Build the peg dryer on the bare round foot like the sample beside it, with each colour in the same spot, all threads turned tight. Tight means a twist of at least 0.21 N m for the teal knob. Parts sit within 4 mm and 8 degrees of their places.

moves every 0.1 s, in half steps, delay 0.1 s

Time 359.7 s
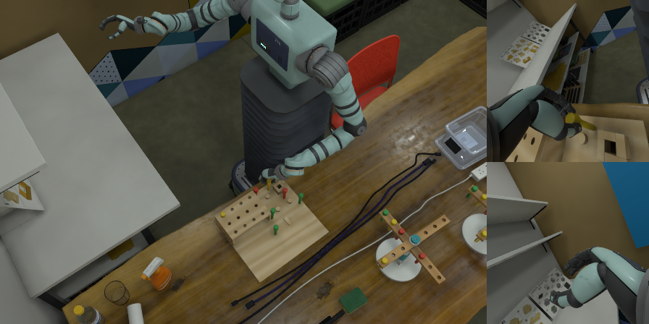C561 R363813569419523446442485580042t513512604i518567605m503567605e436854626 L515934471500600500599500483016t513476605i518448606m504448606e599875500

Lt501489497
L500482500i499507498m500505499
L500452500t501490497
L504422499e518490487
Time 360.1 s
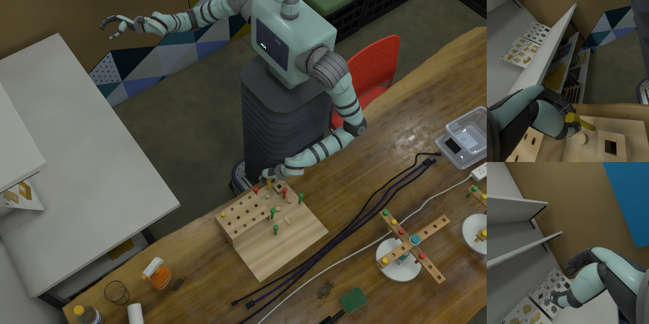C561 R363813569419523446442485580042t513512604i518567605m503567605e436854626 L515933471500600500599500483014t513474604i518448605m503448605e599875500

L509396496m500504498e523484478
L524394490500494500500e534474477
L545406482500484500500e547466489
L571428471502472501500e561460514
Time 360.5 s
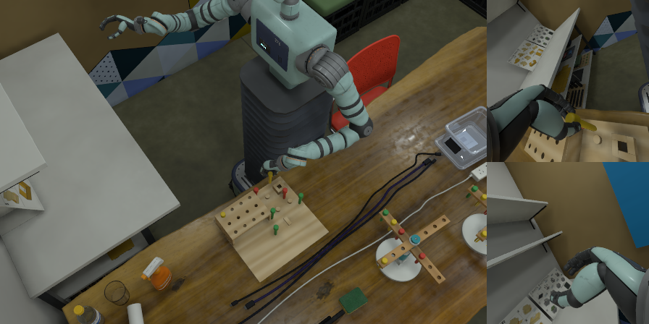C561 R363813569419523446442485580042t513512604i518567605m503567605e436854626 L517913470500600500599500485014t513475604i518448605m503449605e605871496

L597450462502462501500e570454539
L613462456500456500500e571450556
L620468452500452500500e563448564
L621472450501452498500e552450563
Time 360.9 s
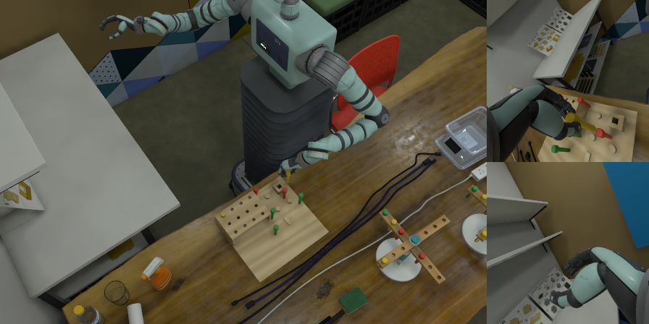C561 R363813569419523446442485580042t513512604i518567605m503567605e436854626 L536901462499600500599501511014t513475604i517448605m503449605e619861503

L621472450499454498500e541452558
L621472448498452499500e534454554
L621472448500452500500e528458548
L623470450501452498500e522462540
